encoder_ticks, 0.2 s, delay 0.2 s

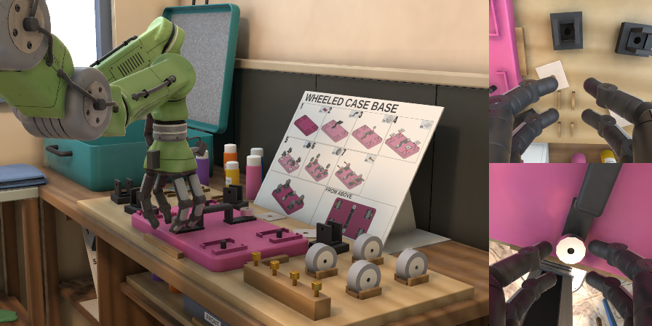R joints -37 -30 72 56 138 122 -115, 370 23 68, 0 0 -100, 35 -94 0, 34, tips 18 -25 147, 18 25 147, -18 24 146, -18 -23 146. L joints 13 2 35 82 105 165 2, 490 290 135, 0 0 -100, -1 100 0, 24, tips 19 20 146, 18 -20 147, -18 -20 147, -18 20 147. Torso joints 770. Base. Camera -167 -1060 404, 53 83 -19, 84 -54 0
1623,1705,2870,2690,3618,3434,741,34,18,-25,147,18,25,147,-18,24,146,-18,-23,146,2194,2067,2441,2983,3240,3926,2076,24,19,20,146,18,-20,147,-18,-20,147,-18,20,147,770,0,0,2048

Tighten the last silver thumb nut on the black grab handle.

1625,1704,2902,2675,3604,3460,667,34,18,-26,147,18,25,146,-18,25,146,-18,-24,146,2194,2068,2440,2983,3241,3926,2076,25,19,21,147,18,-21,147,-18,-20,147,-18,20,147,770,0,0,2048
